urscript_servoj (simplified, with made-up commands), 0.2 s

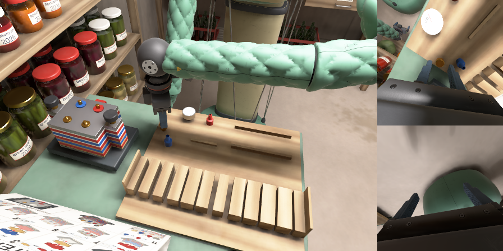R joints 23 -4 126 27 105 47 9, 267 -297 198, -36 34 -87, -87 -46 18, 110. L joints 68 19 -91 100 68 -85 23, 666 -108 904, 0 0 -100, 86 52 0, 40. Torso joints 817. Base. Camera 1115 158 1441, -62 -25 -74, -37 93 -1
right: servoj([0.4003, -0.0646, 2.1944, 0.4792, 1.8295, 0.8267, 0.1515])
right: rq_move(0)
left: servoj([1.1880, 0.3243, -1.5927, 1.7400, 1.1809, -1.4921, 0.4073])
left: rq_move(163)
set_torso([0.817])
set_base([0.000, 0.000, 0.0000])

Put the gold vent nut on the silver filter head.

left: servoj([1.1732, 0.3204, -1.6002, 1.7257, 1.1656, -1.4792, 0.4014])
set_base([0.000, 0.000, -0.0001])
